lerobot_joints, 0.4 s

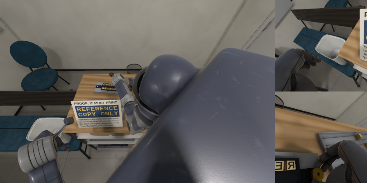R joints 21 19 19 67 -40 -70 70, 387 -537 40, 0 0 -100, -19 -98 0, 21, tips 15 28 124, 24 64 125, 6 64 125, -10 43 56, -22 42 51. L joints -34 17 -6 108 -21 -95 33, 429 4 230, 0 0 -100, -100 0 0, 96, tips 15 12 123, 21 -106 124, 4 -106 125, -13 -107 122, -28 -104 102. Torso joints 720. Base. Head -62 54. Camera 68 -66 772, 27 -52 -81, -88 -47 0
{"right_j1.pos": 21.2, "right_j2.pos": 19.2, "right_j3.pos": 18.7, "right_j4.pos": 67.5, "right_j5.pos": -40.3, "right_j6.pos": -70.3, "right_j7.pos": 70.1, "right_grip.pos": 21, "right_thumb_x.pos": 14.9, "right_thumb_y.pos": 28.3, "right_thumb_z.pos": 124.3, "right_index_x.pos": 23.8, "right_index_y.pos": 63.6, "right_index_z.pos": 125.2, "right_middle_x.pos": 6.2, "right_middle_y.pos": 64.2, "right_middle_z.pos": 125.1, "right_ring_x.pos": -9.7, "right_ring_y.pos": 43.0, "right_ring_z.pos": 55.8, "right_little_x.pos": -22.0, "right_little_y.pos": 41.7, "right_little_z.pos": 50.9, "left_j1.pos": -33.8, "left_j2.pos": 17.0, "left_j3.pos": -6.4, "left_j4.pos": 108.4, "left_j5.pos": -21.2, "left_j6.pos": -95.3, "left_j7.pos": 32.6, "left_grip.pos": 100, "left_thumb_x.pos": 15.0, "left_thumb_y.pos": 12.0, "left_thumb_z.pos": 123.1, "left_index_x.pos": 21.1, "left_index_y.pos": -105.7, "left_index_z.pos": 124.2, "left_middle_x.pos": 4.0, "left_middle_y.pos": -106.2, "left_middle_z.pos": 125.3, "left_ring_x.pos": -12.6, "left_ring_y.pos": -106.9, "left_ring_z.pos": 121.5, "left_little_x.pos": -28.2, "left_little_y.pos": -104.4, "left_little_z.pos": 102.2, "t1.pos": 720.2, "forward.pos": 0.0, "left.pos": 0.0, "turn_left.pos": 0.0, "pan.pos": -62.1, "tilt.pos": 54.0}

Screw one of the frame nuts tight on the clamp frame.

{"right_j1.pos": 23.0, "right_j2.pos": 39.5, "right_j3.pos": 25.1, "right_j4.pos": 39.8, "right_j5.pos": -50.8, "right_j6.pos": -90.5, "right_j7.pos": 112.9, "right_grip.pos": 6, "right_thumb_x.pos": 14.2, "right_thumb_y.pos": 36.1, "right_thumb_z.pos": 122.2, "right_index_x.pos": 23.7, "right_index_y.pos": 62.1, "right_index_z.pos": 124.9, "right_middle_x.pos": 6.2, "right_middle_y.pos": 59.9, "right_middle_z.pos": 124.0, "right_ring_x.pos": -9.8, "right_ring_y.pos": 43.2, "right_ring_z.pos": 55.7, "right_little_x.pos": -21.6, "right_little_y.pos": 41.7, "right_little_z.pos": 50.8, "left_j1.pos": -33.8, "left_j2.pos": 17.0, "left_j3.pos": -6.4, "left_j4.pos": 108.5, "left_j5.pos": -21.3, "left_j6.pos": -95.4, "left_j7.pos": 32.7, "left_grip.pos": 100, "left_thumb_x.pos": 15.0, "left_thumb_y.pos": 12.0, "left_thumb_z.pos": 123.1, "left_index_x.pos": 21.1, "left_index_y.pos": -105.7, "left_index_z.pos": 124.2, "left_middle_x.pos": 4.0, "left_middle_y.pos": -106.2, "left_middle_z.pos": 125.3, "left_ring_x.pos": -12.6, "left_ring_y.pos": -106.9, "left_ring_z.pos": 121.5, "left_little_x.pos": -28.2, "left_little_y.pos": -104.4, "left_little_z.pos": 102.2, "t1.pos": 720.2, "forward.pos": 0.2, "left.pos": 0.1, "turn_left.pos": 0.0, "pan.pos": -61.9, "tilt.pos": 54.0}
